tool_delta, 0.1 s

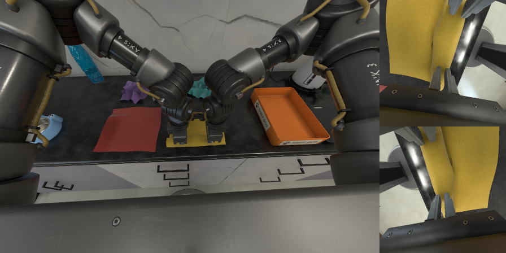R 85 478 257, 0 100 0, -3 0 100, 10. L -35 480 253, 0 100 0, 4 0 -100, 10. Base. Head -3 56. Camera 517, 0 83 56, 100 0 0

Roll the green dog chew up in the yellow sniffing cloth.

R500506501500500500501 L500494501500500500503 B500500500
